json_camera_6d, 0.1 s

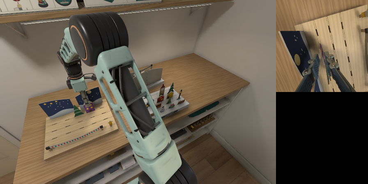R -294 59 716, 0 74 67, 44 60 -66, 18. Base. Head -27 43. Camera 636, 0 -73 -68
{"arm": {"position": [-0.294, 0.059, 0.716], "rotation": [0.896, -0.299, 0.327, 0.444, 0.603, -0.663], "gripper": 0.018}, "base": [0.000, 0.000, 0.000], "head": [-0.469, 0.746]}

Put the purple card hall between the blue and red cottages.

{"arm": {"position": [-0.294, 0.063, 0.719], "rotation": [0.896, -0.299, 0.327, 0.444, 0.604, -0.662], "gripper": 0.018}, "base": [0.000, 0.000, 0.000], "head": [-0.466, 0.745]}
